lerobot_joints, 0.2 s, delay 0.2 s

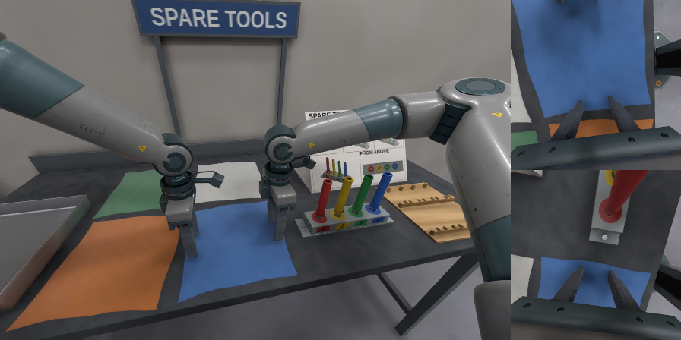R joints 114 36 -111 120 -75 76 -12, 506 -150 22, 0 0 -100, -100 -1 0, 59. L joints 135 13 -138 117 -54 47 161, 501 78 22, 0 0 -100, -100 -1 0, 60. Torso joints 553. Base. Head -11 32. Camera 143 -19 451, 83 -17 -53, -20 -98 0
{"right_j1.pos": 114.5, "right_j2.pos": 35.7, "right_j3.pos": -110.7, "right_j4.pos": 119.9, "right_j5.pos": -75.4, "right_j6.pos": 75.6, "right_j7.pos": -11.8, "right_grip.pos": 46, "left_j1.pos": 134.9, "left_j2.pos": 12.7, "left_j3.pos": -137.5, "left_j4.pos": 117.1, "left_j5.pos": -54.4, "left_j6.pos": 46.8, "left_j7.pos": 161.0, "left_grip.pos": 47, "t1.pos": 553.0, "forward.pos": 0.0, "left.pos": 0.0, "turn_left.pos": 0.0, "pan.pos": -11.5, "tilt.pos": 31.5}

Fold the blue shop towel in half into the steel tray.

{"right_j1.pos": 114.0, "right_j2.pos": 35.5, "right_j3.pos": -110.9, "right_j4.pos": 119.9, "right_j5.pos": -76.0, "right_j6.pos": 75.3, "right_j7.pos": -11.5, "right_grip.pos": 46, "left_j1.pos": 134.4, "left_j2.pos": 12.5, "left_j3.pos": -137.9, "left_j4.pos": 116.9, "left_j5.pos": -54.9, "left_j6.pos": 46.3, "left_j7.pos": 161.1, "left_grip.pos": 47, "t1.pos": 553.0, "forward.pos": 0.1, "left.pos": 0.0, "turn_left.pos": 0.0, "pan.pos": -11.5, "tilt.pos": 31.5}
